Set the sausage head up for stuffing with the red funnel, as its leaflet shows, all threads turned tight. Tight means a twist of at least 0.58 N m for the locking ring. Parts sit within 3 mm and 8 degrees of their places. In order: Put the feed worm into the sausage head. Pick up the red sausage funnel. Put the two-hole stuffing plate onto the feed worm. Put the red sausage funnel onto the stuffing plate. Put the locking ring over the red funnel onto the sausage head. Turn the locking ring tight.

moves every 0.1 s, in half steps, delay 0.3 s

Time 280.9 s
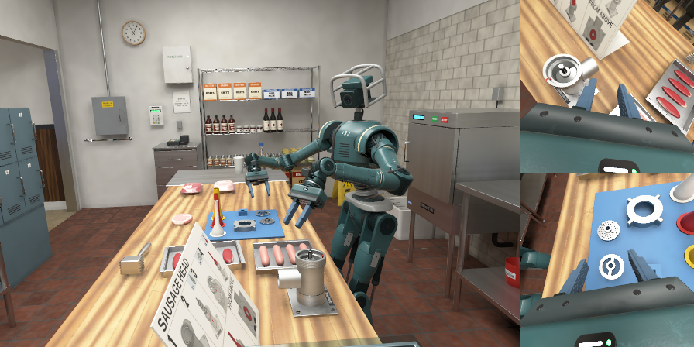C512 R499616659521571433404500471072e537590752 L519589503445568452434500575038e619571550

L451498599498520501500
L452496597500520503503
L453498595501518502500
L451500596500518500503
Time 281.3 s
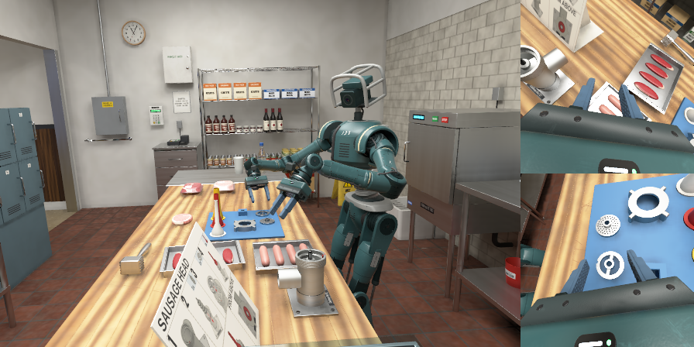C512 R499619659521571433405500470069e537591752 L509588525439567459445500583044e614574552

R500500500 L451500599500518500500
L452500597500518500503
L452500597500518500500
L451500596498520501503
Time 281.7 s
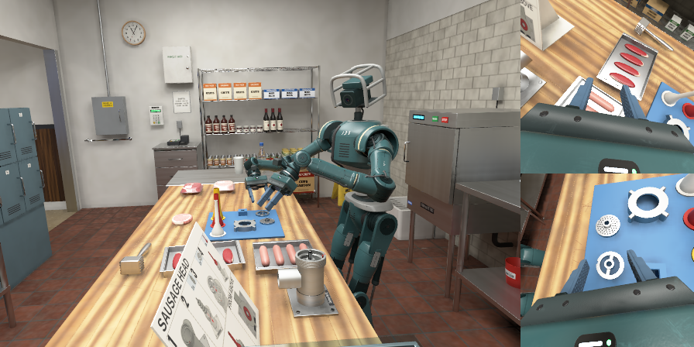C512 R499619659521571433405500470069e537591752 L498588546433567468457500590050e604578556

L451502596498520501500
L452504597501518502503
L454506596501518502500
L454508596500520500503
